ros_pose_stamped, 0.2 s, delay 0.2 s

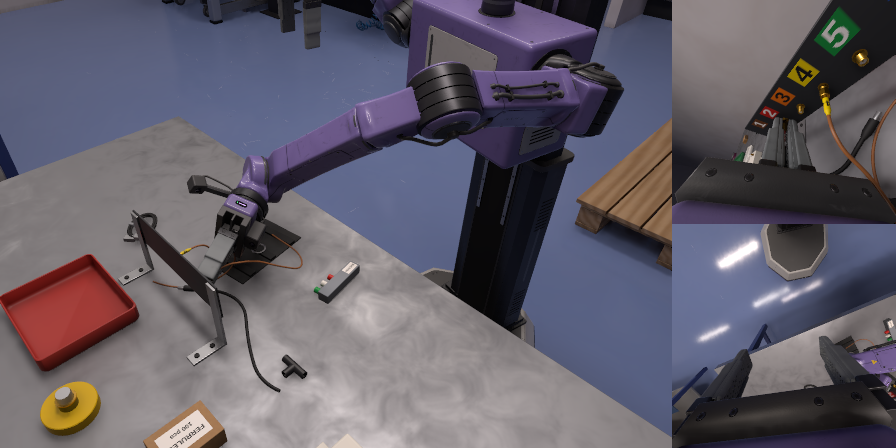R 393 -162 281, 0 0 -100, 0 100 0, 94. L 720 165 79, 73 66 -18, 9 -36 -93, 8. Base. Camera 826 745 623, -38 -68 -63, -87 49 -1
right_pose: {position: {x: 0.3927, y: -0.1621, z: 0.2811}, orientation: {x: 0.001, y: 1.000, z: 0.000, w: 0.000}}
right_gripper: {position: 0.0940}
left_pose: {position: {x: 0.7203, y: 0.1649, z: 0.0789}, orientation: {x: -0.744, y: 0.193, z: -0.355, w: 0.533}}
left_gripper: {position: 0.0076}
base: {forward: 0.0000, left: 0.0000, turn_left: 0.000}

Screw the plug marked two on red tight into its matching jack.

right_pose: {position: {x: 0.3925, y: -0.1604, z: 0.2817}, orientation: {x: 0.001, y: 1.000, z: 0.000, w: 0.000}}
left_pose: {position: {x: 0.7197, y: 0.1649, z: 0.0789}, orientation: {x: -0.650, y: 0.279, z: -0.280, w: 0.649}}
left_gripper: {position: 0.0000}
